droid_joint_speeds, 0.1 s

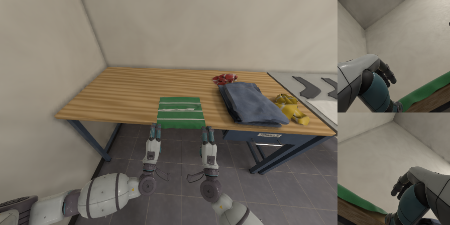R joints 17 30 -29 119 -114 -46 121, 602 -152 811, 99 0 -14, 14 0 99, 50, tips 21 23 153, 30 93 155, 5 93 154. L joints 48 44 -71 118 -93 -77 108, 600 99 809, 99 1 -15, -15 -1 -99, 51, tips 21 -22 153, 30 -93 155, 5 -93 154. Torso joints 374. Base. Head 5 45. Camera 236 7 1326, 70 6 -71, 9 -100 0

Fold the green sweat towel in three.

[0.09, 0.05, -0.15, -0.26, -0.25, -0.30, 0.37, 0.58, 0.000, 0.000, 0.000, 0.000, 0.000, 0.000, 0.000, 0.000, 0.000, -0.03, -0.11, -0.05, -0.28, -0.28, -0.11, 0.15, 0.58, 0.000, 0.000, 0.000, 0.000, 0.000, 0.000, 0.000, 0.000, 0.000, 0.000, 0.000, 0.000, 0.00, 0.00, 0.00]
